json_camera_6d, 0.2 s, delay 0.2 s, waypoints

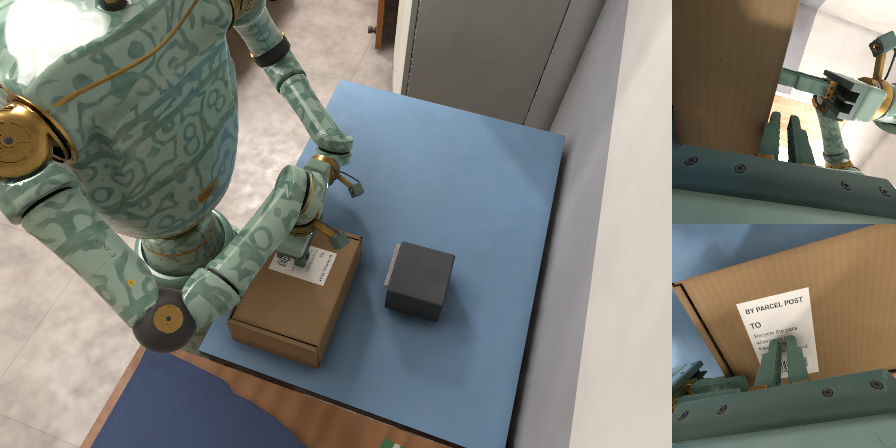R -66 65 1127, -2 57 82, -34 77 -54, 9. L -78 -9 1167, -36 76 -54, 5 -56 -82, 11. Base. Camera 1063, 0 -56 -83
{"right": {"position": [-0.066, 0.065, 1.127], "rotation": [0.939, 0.292, -0.180, -0.342, 0.772, -0.536], "gripper": 0.009}, "left": {"position": [-0.078, -0.009, 1.167], "rotation": [0.931, 0.326, -0.162, 0.054, -0.564, -0.824], "gripper": 0.011}, "base": [0.000, 0.000, 0.000]}

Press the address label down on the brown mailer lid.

{"right": {"position": [-0.047, 0.073, 1.125], "rotation": [0.942, 0.285, -0.178, -0.335, 0.770, -0.542], "gripper": 0.010}, "left": {"position": [-0.078, -0.008, 1.168], "rotation": [0.930, 0.334, -0.153, 0.063, -0.556, -0.829], "gripper": 0.012}, "base": [0.000, 0.000, 0.000]}
